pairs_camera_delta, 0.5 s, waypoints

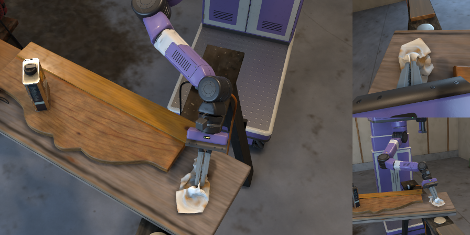R 67 178 1261, -15 98 14, -98 -17 11, 3. Camera 1959, 0 -56 -83

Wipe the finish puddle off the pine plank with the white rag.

position x=-28 y=+2 z=+4 rotation rx=+0.5 ry=+0.1 rz=-0.1 grip=+2
